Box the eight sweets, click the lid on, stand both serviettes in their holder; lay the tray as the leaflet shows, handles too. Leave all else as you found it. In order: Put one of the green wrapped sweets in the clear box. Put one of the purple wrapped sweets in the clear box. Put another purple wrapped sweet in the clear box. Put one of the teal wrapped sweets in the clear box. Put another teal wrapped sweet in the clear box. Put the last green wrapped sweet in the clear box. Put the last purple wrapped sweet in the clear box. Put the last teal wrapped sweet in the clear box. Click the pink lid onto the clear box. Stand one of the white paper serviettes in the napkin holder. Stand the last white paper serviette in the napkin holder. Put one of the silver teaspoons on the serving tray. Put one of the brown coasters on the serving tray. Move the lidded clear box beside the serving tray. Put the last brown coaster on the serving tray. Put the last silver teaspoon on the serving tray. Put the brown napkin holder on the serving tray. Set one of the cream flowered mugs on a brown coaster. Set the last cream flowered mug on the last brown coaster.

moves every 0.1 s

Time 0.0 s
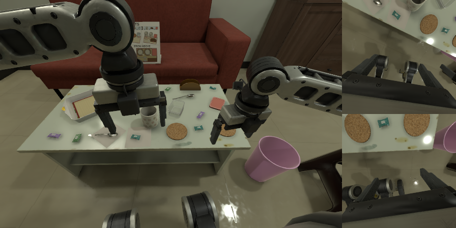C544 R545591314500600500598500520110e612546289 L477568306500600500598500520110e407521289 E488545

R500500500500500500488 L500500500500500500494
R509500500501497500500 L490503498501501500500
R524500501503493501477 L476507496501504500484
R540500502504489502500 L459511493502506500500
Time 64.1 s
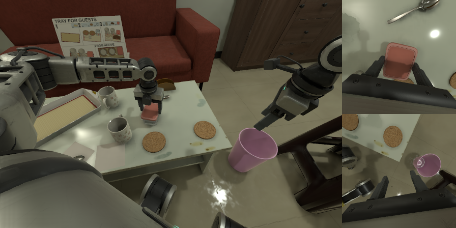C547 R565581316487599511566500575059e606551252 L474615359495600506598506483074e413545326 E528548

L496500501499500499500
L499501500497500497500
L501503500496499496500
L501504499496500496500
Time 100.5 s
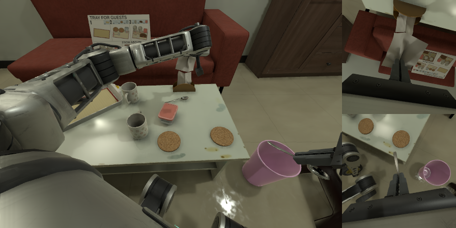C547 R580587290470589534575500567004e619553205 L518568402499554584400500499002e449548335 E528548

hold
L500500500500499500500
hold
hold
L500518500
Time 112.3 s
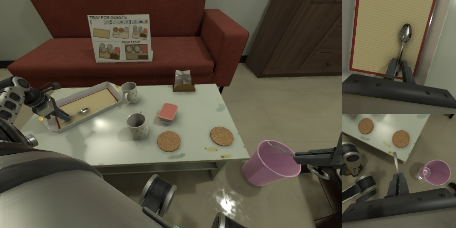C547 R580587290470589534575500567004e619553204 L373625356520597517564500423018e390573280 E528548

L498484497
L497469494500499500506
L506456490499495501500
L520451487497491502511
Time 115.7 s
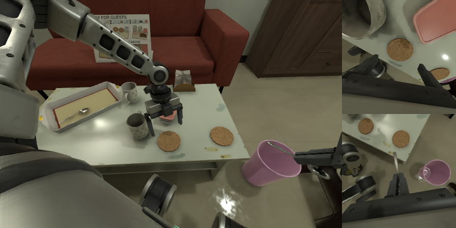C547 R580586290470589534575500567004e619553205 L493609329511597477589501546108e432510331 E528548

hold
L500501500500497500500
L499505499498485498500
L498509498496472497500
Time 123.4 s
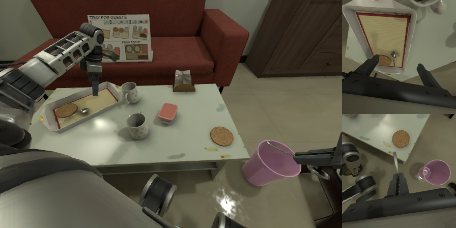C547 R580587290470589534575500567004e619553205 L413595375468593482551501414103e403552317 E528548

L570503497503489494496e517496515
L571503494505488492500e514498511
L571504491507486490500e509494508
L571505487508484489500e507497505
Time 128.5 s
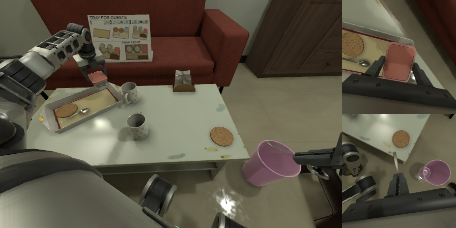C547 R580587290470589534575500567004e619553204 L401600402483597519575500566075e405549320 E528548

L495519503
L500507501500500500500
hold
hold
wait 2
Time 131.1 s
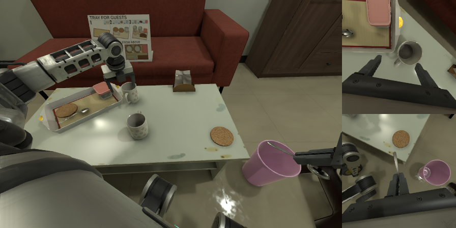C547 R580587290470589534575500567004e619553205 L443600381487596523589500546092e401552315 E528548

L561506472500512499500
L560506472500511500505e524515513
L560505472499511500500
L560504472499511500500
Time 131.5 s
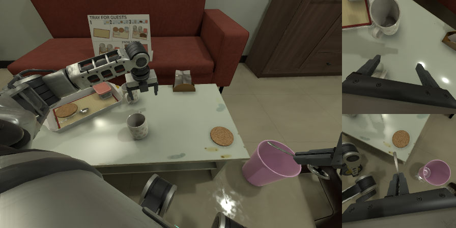C547 R580587290470589534575500567004e619553205 L470602368492596525596500530097e411559321 E528548

L560505472500511500500
L559505472500512499505
L559505471500512499500
L560505472500511500500
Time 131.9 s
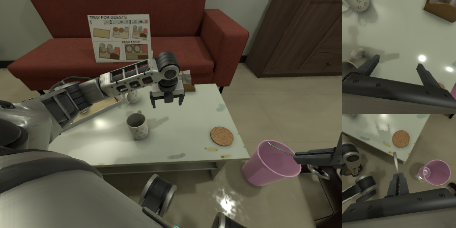C547 R580587290470589534575500567004e619553205 L496604356497596526599500512102e429567325 E528548

L560505472500511500500e550509506
L559505472499511500504e550505503
L560505472500511499500e551505499
L560505471500512499503e552504495
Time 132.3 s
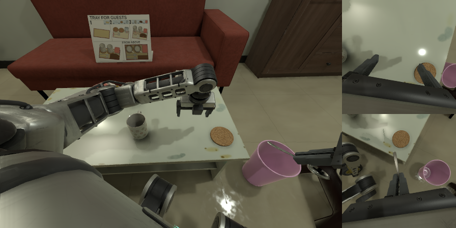C547 R580587290470589534575500567004e619553205 L523606343501596526600500495106e452570327 E528548

L559505471500512500500e552501492
L557504473500511500500e550498489
L548504477500509499500e541497488
L536503483500507499500e530497490
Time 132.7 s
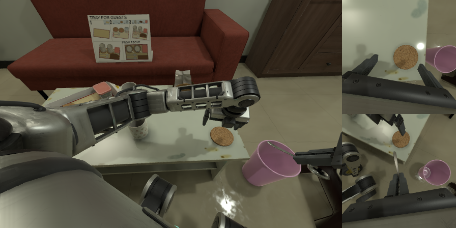C547 R580587290470589534575500567004e619553205 L545608332504597526598501480109e474569322 E528548

L519502491
L506500497
hold
L500500500
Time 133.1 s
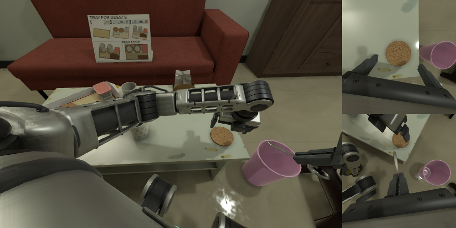C547 R580587290470589534575500567004e619553205 L553609329506597525597500476109e478569321 E528548

L500503501
L501518505500501500500
L502533509
L502537511
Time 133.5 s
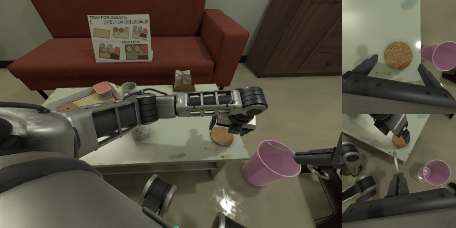C547 R580587290470589534575500567004e619553204 L553616331506597525597500475109e478571319 E528548

L502533509
L501523506500501499500
L501512503500501499487
L500505502500500500500
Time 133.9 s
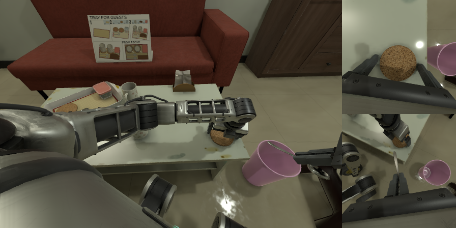C547 R580587290470589534575500567004e619553205 L554627334507597525597500474099e478574317 E528548

hold
L500502500500500500495
L500499500
L499486500
L497469501e498488510
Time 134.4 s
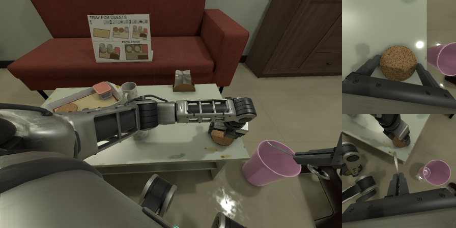C547 R580587290470589534575500567004e619553204 L554626334507597525597500474099e477574318 E528548

L490454504e492482515
L479447507499499500500
L463454512
L450468516500499501500
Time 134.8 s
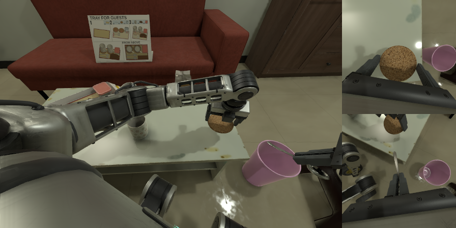C547 R580587290470589534575500567004e619553204 L544604337507597525597499475099e470567325 E528548

L442484518500499501500
L438495519
L437500520500498501500e439497503
L438500520e438492499
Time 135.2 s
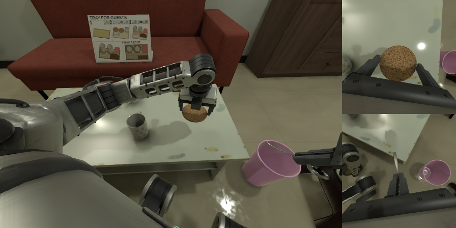C547 R580587290470589534575500567004e619553204 L518600346507597525597499477099e445567328 E528548

L437500520
L437500520500499500500
L438500520500498500500
L439500520
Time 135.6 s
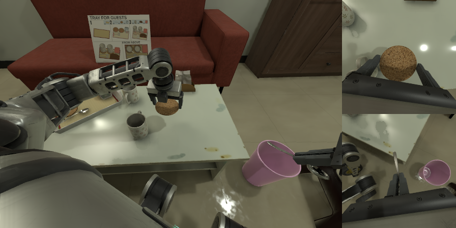C547 R580587290470589534575500567004e619553204 L490600354506597525598499479099e418561323 E528548

L438500520
L438500520500499501500
L438500520500498501500
L438500520500498500500
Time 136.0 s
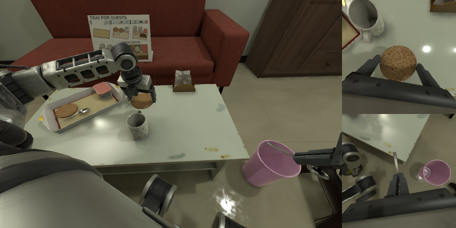C547 R580587290470589534575500567004e619553204 L463600363505597525598500480099e398550313 E528548

L438500520
L438500520500499500500
L438499520500498501500
L438499520
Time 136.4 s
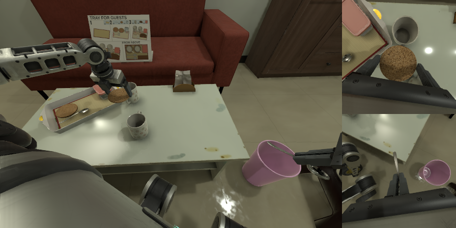C547 R580587290470589534575500567004e619553204 L435600372505597525598500482099e387535303 E528548

L438500520500499500500
L438500520500499500500
L438501520500499501500
L438503520501499501500
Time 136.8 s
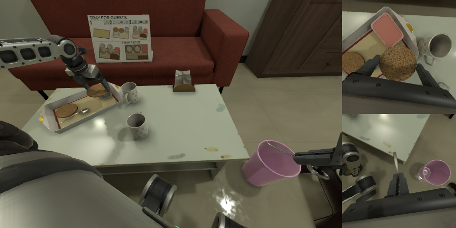C547 R580587290470589534575500567004e619553204 L408600381505597525599499484099e385530300 E528548

L441511519
L446520517500499501500
L463529512
L481531506500499501500
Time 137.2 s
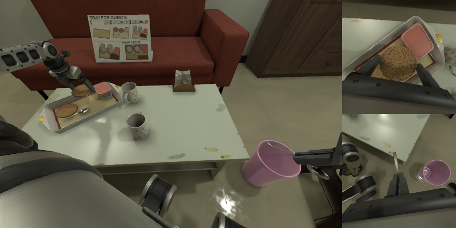C547 R580587290470589534575500567004e619553204 L385608388504597525599499485099e388538304 E528548

L494520502
hold
L500500500
hold
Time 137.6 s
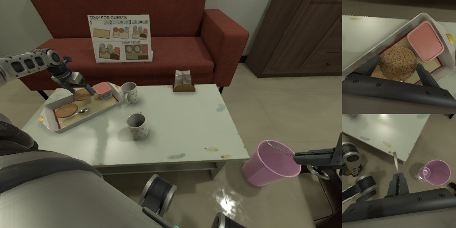C547 R580587290470589534575500567004e619553204 L383613388503597525599500486099e389541305 E528548

L501502500
L501513500500500499500
L501525500
L501527500
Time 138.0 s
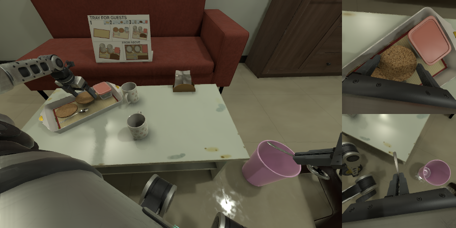C547 R580587290470589534575500567004e619553204 L384620388504597525599499486099e390544306 E528548

L500521500
L499514500
L500509500500501500510
L500504500500500500508
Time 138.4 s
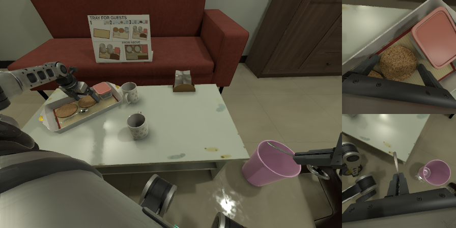C547 R580587290470589534575500567004e619553204 L384626388505597525599499485108e392548307 E528548

hold
L500500500
R502500501 L500497499
R515501505500501500500 L500484497
R530503509500503500500 L499467494
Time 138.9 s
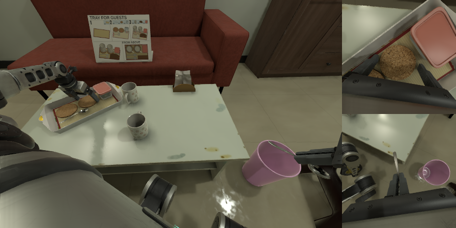C547 R583587291470589534575500566004e619553204 L384623388504597525599499486107e391546306 E528548

R546505514500505500500 L499449493
R558506518500505500500 L499438493
R563507520500505500500 L499433494
R563507520501506499500 L500435495e493476487
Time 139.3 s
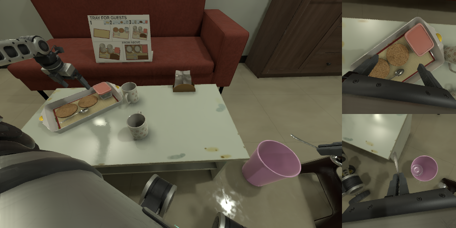C547 R606590298472589535579501561004e619554208 L383597385504597526599500486107e385530300 E528548

R563506520501506499500 L500446496e495489490
R561506519500506499500 L499460497e498495494
R550505516500505499500 L500479498
R538505511500504499500 L500494499
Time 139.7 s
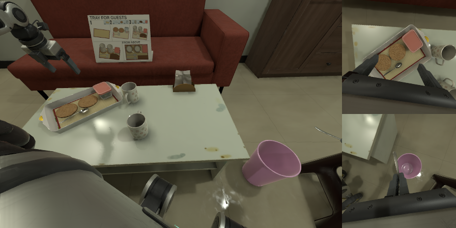C547 R631592306475589538584501554004e618554219 L383579383504597525599500486107e384526297 E528548

R521502507
hold
hold
hold
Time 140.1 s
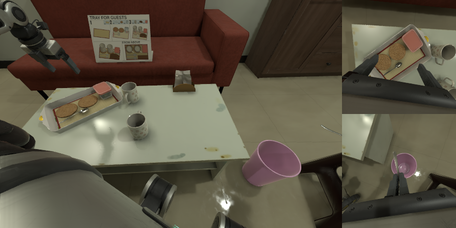C547 R637593308476589539585500552004e618554223 L383579383504597525599499486107e384526297 E528548

hold
B500500503
B500500509
R500500500 B500500515
B500500521
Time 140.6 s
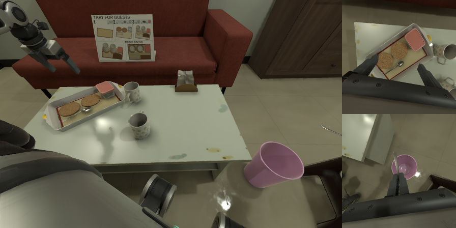C547 R637593308476589539585500552004e618554222 L383579383504597525599499486107e384526297 E528548

L499500500 B500500527
B500500533
R500500501 B500500539
L499500499 B500500544
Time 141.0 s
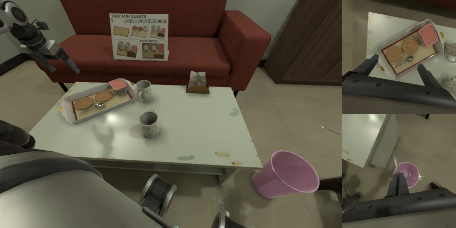C547 R637593308476589539585500552004e618554225 L383579383504597525599499486107e383526295 E528548

B500500549
R499499500 B500500554
B500500559
B500500563
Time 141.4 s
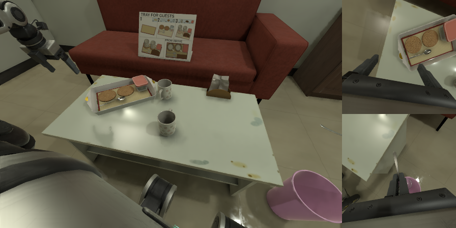C547 R636593308476589539585500552004e618554226 L383579383504597525599499486107e382526294 E528548

B500500567
R500500501 B500500570
B500500574
L499500499 B500500576
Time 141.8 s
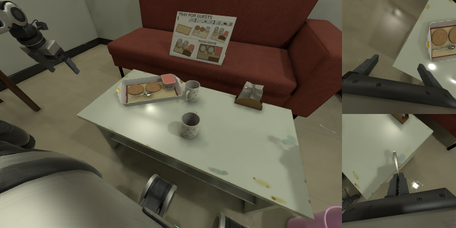C547 R636593308476589539585500552004e618554223 L383579383504597525599499486107e384526297 E528548

B500500579
B500500580
B500500582
B500500583
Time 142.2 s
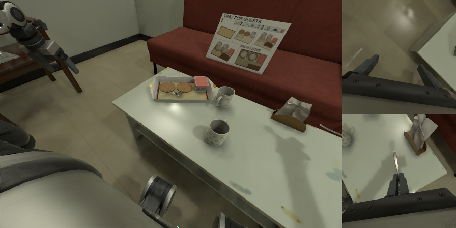C547 R636593308476589539585500552004e618554223 L382579383504597525599499486107e384526297 E528548

B500500584
B500500583
B500500583
B500500582
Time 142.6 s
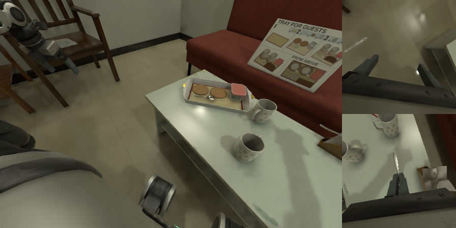C547 R636593308476589539585500552004e618554223 L382579383505597525599499486107e384526297 E528548

B500500581
B500500579
B500500577
B500500574
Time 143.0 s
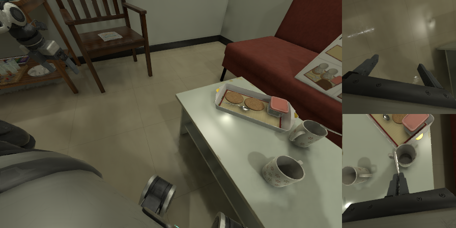C547 R636593308476589539585500552004e618554223 L382579383505597525599499486107e384526297 E528548

B500500571
B500500568
B500500564
L501500501 B500500560
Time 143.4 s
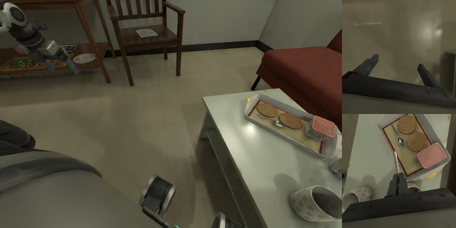C547 R636593308476589539585500552004e618554223 L382579383505597525599499486107e384526297 E528548

B500500555
R500500499 B500500550
B500500545
B500500540
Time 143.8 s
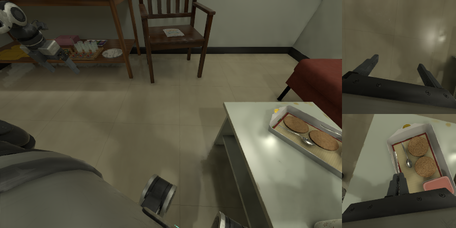C547 R636593308476589539585500552004e618554223 L383579383504597525599499486107e384526297 E528548

R501500500 B500500535
L501500500 B500500529
B500500522
R500500499 B500500516
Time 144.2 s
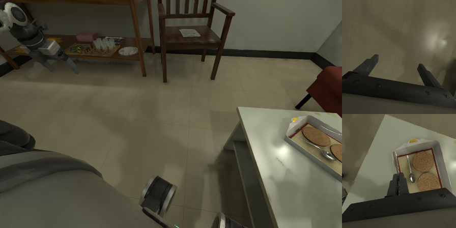C547 R637593308476589539585500552004e618554224 L383579383504597525599499486107e384526296 E528548

L501500501 B500500510
R501500499 B500500505
hold
hold
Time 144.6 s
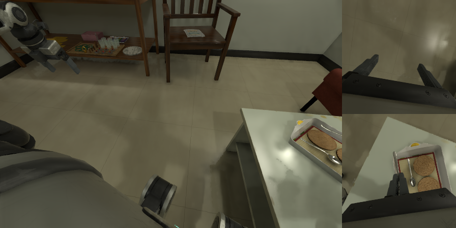C547 R637593308476589539585500552004e618554223 L383579383504597525599499486107e384526297 E528548

hold
E499500
E487500
E462500
E430500
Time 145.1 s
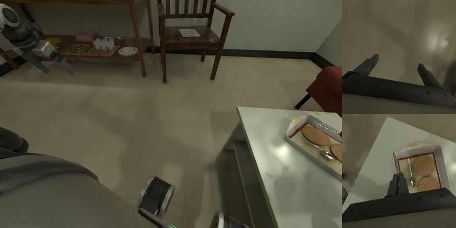C547 R633593315474589537582500557004e618554229 L375579377503597525600499491107e381526291 E525548

E399500
E373500
E356500
E350500
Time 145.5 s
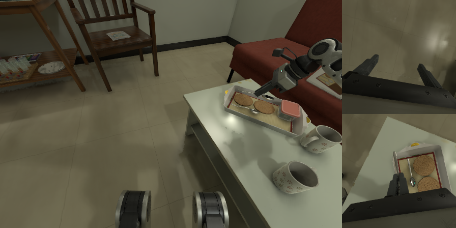C547 R577593370459589520545500589004e606554288 L321579300490597524592499540107e368526228 E496548

E355500
E371500
E396500
E429500
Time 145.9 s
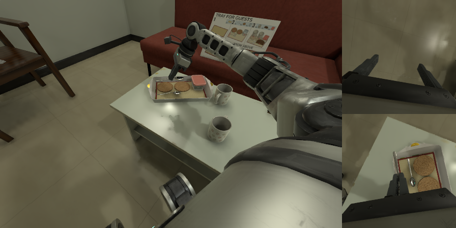C547 R488593391455589494487500599004e557554339 L314579191479597514554499584107e393526157 E463548

hold
hold
hold
hold
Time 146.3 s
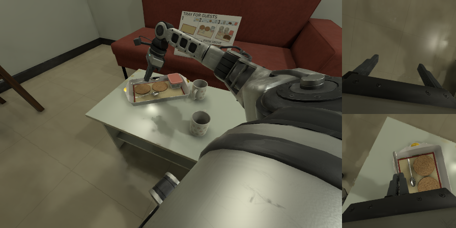C547 R467593389456589488474500597004e543554346 L321579167477597511542499591107e404526144 E455548

hold
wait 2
R498514501
R496528503500501500500
R495537503500502500500
